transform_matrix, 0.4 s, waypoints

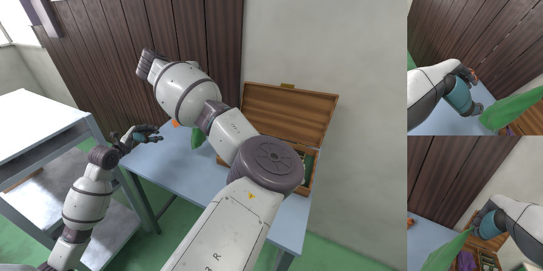R 896 128 1223, 40 -9 -91, 90 -13 41, 0, tips 19 52 153, 30 63 155, 7 64 153. L 758 283 1033, 78 -55 -31, -57 -82 1, 56, tips 21 -20 153, 30 -96 155, 5 -96 154. Base. Camera 289 -304 1554, 65 45 -61, 52 -85 -8
right matrix: 0.154 0.903 0.402 0.896 0.988 -0.126 -0.094 0.128 -0.034 0.411 -0.911 1.223; gripper: 0.000; thumb: 0.019 0.052 0.153; index: 0.030 0.063 0.155; middle: 0.007 0.064 0.153
left matrix: 0.256 -0.571 0.780 0.758 -0.167 -0.821 -0.547 0.283 0.952 0.010 -0.305 1.033; gripper: 0.056; thumb: 0.021 -0.020 0.153; index: 0.030 -0.096 0.155; middle: 0.005 -0.096 0.154
base: 0.000 0.000 0.000

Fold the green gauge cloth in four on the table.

right matrix: -0.073 0.917 0.391 0.893 0.995 0.094 -0.036 0.124 -0.070 0.387 -0.920 1.235; thumb: 0.026 0.087 0.136; index: 0.028 0.038 0.143; middle: 0.007 0.054 0.149
left matrix: 0.256 -0.571 0.780 0.758 -0.167 -0.821 -0.546 0.283 0.952 0.009 -0.306 1.033; gripper: 0.055; index: 0.030 -0.096 0.154
